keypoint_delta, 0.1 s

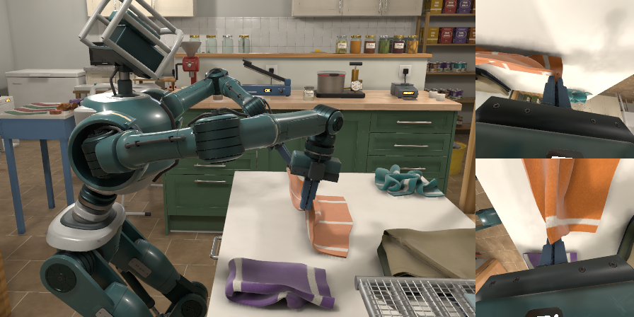R 164 396 969, -18 98 0, 98 18 -5, 3. L 170 399 1324, 57 81 -14, 23 0 97, 4. Base. Camera 1312, 0 28 96, 100 0 0

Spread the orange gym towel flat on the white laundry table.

R487522502488496499479497500 L481518500493504498495504507
